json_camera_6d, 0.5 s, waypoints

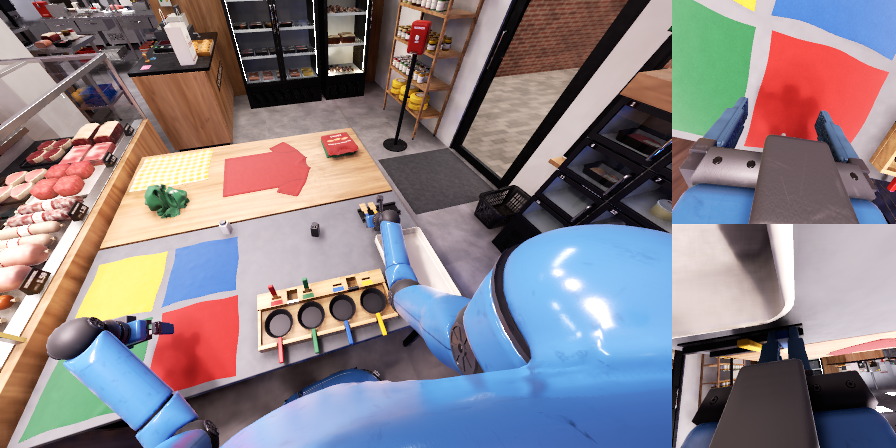R 159 -18 1049, -17 -1 99, -96 21 -16, 15. L -536 323 645, -10 43 90, 93 -28 24, 94. Base. Camera 820, 0 -64 -77
{"right": {"position": [0.159, -0.018, 1.049], "rotation": [0.201, 0.978, 0.048, -0.964, 0.206, -0.165], "gripper": 0.015}, "left": {"position": [-0.536, 0.323, 0.645], "rotation": [-0.353, -0.856, 0.377, 0.931, -0.279, 0.236], "gripper": 0.094}, "base": [0.000, 0.000, 0.000]}

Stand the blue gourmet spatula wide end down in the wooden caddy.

{"right": {"position": [0.159, -0.034, 0.984], "rotation": [0.338, 0.938, 0.080, -0.925, 0.347, -0.155], "gripper": 0.000}, "left": {"position": [-0.537, 0.323, 0.645], "rotation": [-0.357, -0.850, 0.387, 0.930, -0.284, 0.235], "gripper": 0.094}, "base": [0.000, 0.000, 0.000]}
